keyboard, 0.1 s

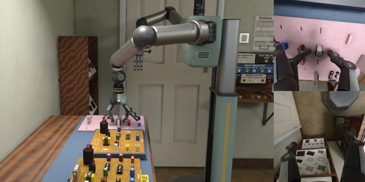R 12 214 1995, 0 100 0, 0 0 -100, 126, tips 0 -75 145, 23 74 147, 0 74 147, -23 74 147. L -93 435 1411, 0 100 0, -100 0 -1, 44, tips 0 32 145, 23 -101 131, 0 -30 147, -23 -103 129. Base. Camera 1237, 0 19 98, 100 -1 0

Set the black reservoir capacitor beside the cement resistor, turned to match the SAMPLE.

L> x8 thumb 0 -4 0 index 0 1 1 middle 0 4 0
